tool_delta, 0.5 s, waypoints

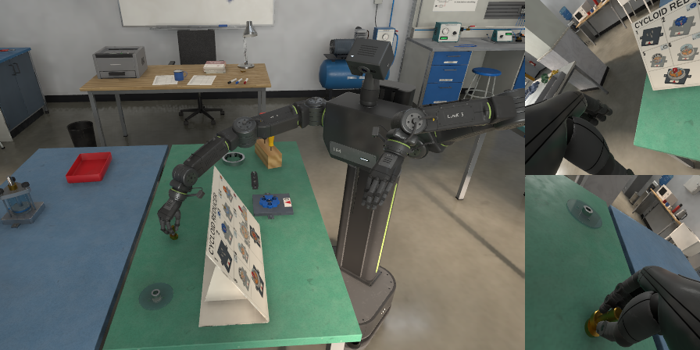R -315 816 982, 0 100 0, -59 0 -81, 9, tips 13 26 104, 20 46 106, 5 50 105, -8 34 55, -18 33 50. L 296 525 778, 0 100 0, 66 0 75, 81, tips 13 10 103, 18 -89 104, 3 -90 105, -11 -90 102, -24 -88 86. Base. Camera 854, 0 51 86, 100 0 0

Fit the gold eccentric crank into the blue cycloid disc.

R500500500500500500491t500506499i499498499m500497499r500500496l501500497 L500500500500500500500 B500500500
